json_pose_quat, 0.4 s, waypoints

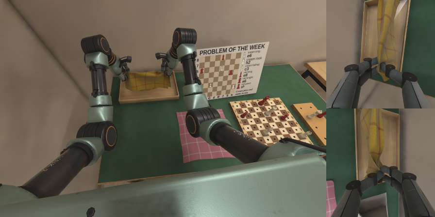R 667 -102 185, 33 25 -91, 94 -1 34, 0, tips 0 -3 143, 12 9 146, -12 10 145. L 667 103 184, 33 -25 -91, -94 0 -34, 0, tips 0 6 143, 12 -8 145, -12 -8 146. Base. Head -9 57. Camera 122 -10 670, 53 -8 -84, -15 -99 0
{"right": {"position": [0.667, -0.102, 0.185], "rotation": [0.031, 0.678, 0.705, 0.208], "gripper": 0.000, "thumb": [0.000, -0.003, 0.143], "index": [0.012, 0.009, 0.146], "middle": [-0.012, 0.010, 0.145]}, "left": {"position": [0.667, 0.103, 0.184], "rotation": [0.035, -0.675, 0.707, -0.209], "gripper": 0.000, "thumb": [0.000, 0.006, 0.143], "index": [0.012, -0.008, 0.145], "middle": [-0.012, -0.008, 0.146]}, "base": [0.000, 0.000, 0.000], "head": [-0.149, 0.999]}

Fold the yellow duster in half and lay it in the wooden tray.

{"right": {"position": [0.670, -0.103, 0.183], "rotation": [0.030, 0.677, 0.707, 0.200], "thumb": [0.000, 0.007, 0.138], "index": [0.012, -0.002, 0.142], "middle": [-0.012, 0.004, 0.142]}, "left": {"position": [0.669, 0.103, 0.182], "rotation": [0.034, -0.675, 0.708, -0.205], "thumb": [0.000, -0.002, 0.138], "index": [0.012, 0.000, 0.141], "middle": [-0.012, 0.002, 0.142]}}
